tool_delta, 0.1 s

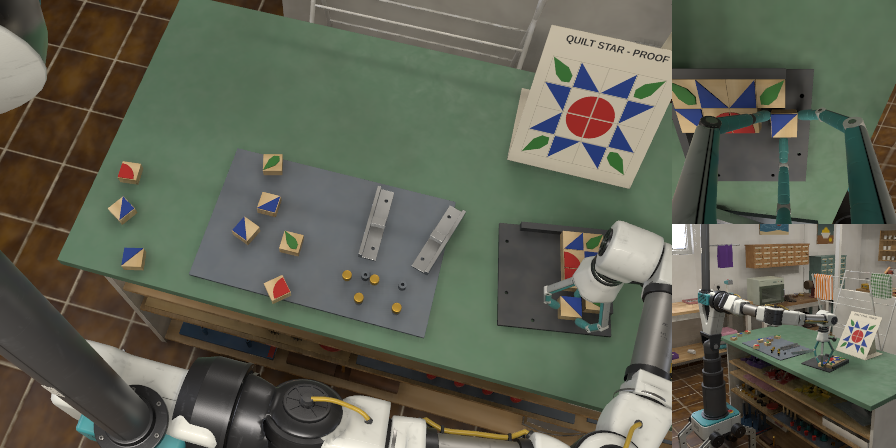R 451 1303 408, 0 100 0, -59 0 -81, 45, tips 0 -30 199, 26 15 199, -23 12 198. Base. Camera 1333, 0 91 41, 100 0 0

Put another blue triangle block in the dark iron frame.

R500500501501500500503t500499500i501500500m499501500
